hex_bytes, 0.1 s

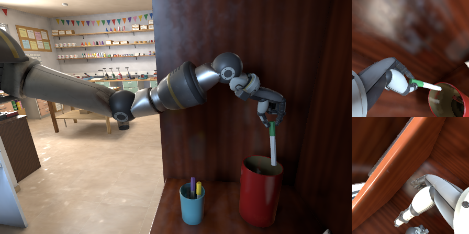R -78 -148 258, 58 -17 79, 76 -22 -61, 81, tips 13 -10 103, 18 89 104, 3 90 105, -11 90 102, -24 88 86. L 257 180 469, 22 97 12, -98 22 2, 3, tips 13 -28 104, 14 -50 105, 6 -38 53, -8 -36 47, -18 -35 43. Camera 497, -1 31 95, 100 4 0

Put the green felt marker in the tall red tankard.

80080080080080080000080080080080080080080080080080080080080080080081F8398EB7FE7CA80FFFF800800800800800800800800800800800800800800800
